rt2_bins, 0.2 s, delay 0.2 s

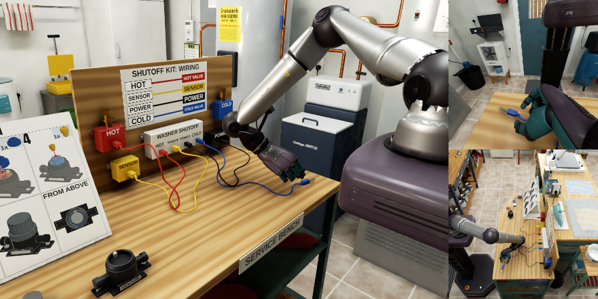R 405 -161 44, -10 -64 -76, -99 15 0, 15, tips 15 25 124, 15 68 125, 6 43 74, -10 40 66, -21 39 60. Base. Camera -41 624 467, 64 -68 -37, -72 -69 2

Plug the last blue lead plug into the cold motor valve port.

0 126 125 127 128 128 126 214 128 128 128 128 128 128 128 128 128 128 128 128 128 128 128 128 128 128
